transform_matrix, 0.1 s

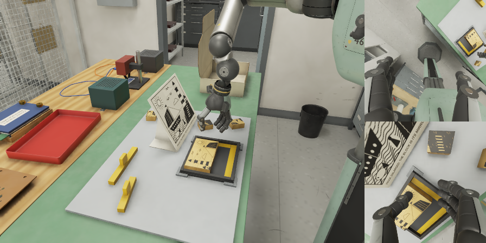R 311 -399 85, 15 -11 -98, -99 -2 -15, 53, tips 0 -36 145, 23 34 146, 0 34 147, -23 34 146. L 311 125 523, 0 0 -100, 0 -100 0, 126, tips 0 76 145, 23 -74 147, 0 -74 147, -23 -74 147. Base. Camera 728 335 611, -32 -79 -52, -92 38 -1
right matrix: 0.008 -0.989 0.147 0.311 -0.994 -0.024 -0.108 -0.399 0.110 -0.146 -0.983 0.085; gripper: 0.053; thumb: 0.000 -0.036 0.145; index: 0.023 0.034 0.146; middle: 0.000 0.034 0.147; ring: -0.023 0.034 0.146
left matrix: 1.000 0.001 -0.002 0.311 0.001 -1.000 0.000 0.125 -0.002 0.000 -1.000 0.523; gripper: 0.126; thumb: 0.000 0.076 0.145; index: 0.023 -0.074 0.147; middle: 0.000 -0.074 0.147; ring: -0.023 -0.074 0.147
base: 0.000 0.000 0.000

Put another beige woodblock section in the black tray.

right matrix: 0.389 -0.915 0.110 0.302 -0.915 -0.397 -0.073 -0.429 0.111 -0.072 -0.991 0.085; gripper: 0.054; index: 0.023 0.034 0.147
left matrix: 1.000 0.001 -0.001 0.312 0.001 -1.000 -0.001 0.126 -0.001 0.001 -1.000 0.523
